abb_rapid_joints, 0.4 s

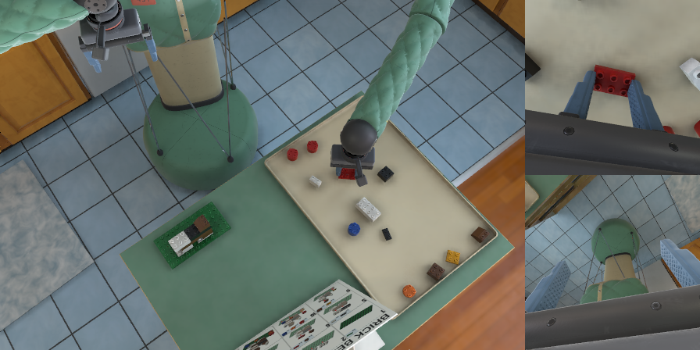R joints 115 40 -75 125 -56 103 -89, 490 -81 450, 0 0 -100, 0 -100 0, 110. L joints 94 68 -105 114 86 -78 28, 680 407 24, 0 0 -100, -31 -95 0, 40. Torso joints 662. Camera 1204 79 1335, -40 7 -91, 22 97 -3
T_ROB_R: MoveAbsJ [115.2,40.3,-74.9,125.1,-56.1,102.9,-88.6], vmax, fine, tool0;
T_ROB_R: g_MoveTo 110.0;
T_ROB_L: MoveAbsJ [93.6,68.0,-105.4,113.6,86.1,-78.3,27.9], vmax, fine, tool0;
T_ROB_L: g_MoveTo 40.5;
Set_torso [661.9];

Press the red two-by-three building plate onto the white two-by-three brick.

T_ROB_R: MoveAbsJ [115.5,40.2,-74.7,124.8,-55.7,103.2,-88.7], vmax, fine, tool0;
T_ROB_L: MoveAbsJ [96.2,67.6,-104.8,114.4,88.0,-80.6,29.2], vmax, fine, tool0;
T_ROB_L: g_MoveTo 0.0;
Set_torso [656.6];
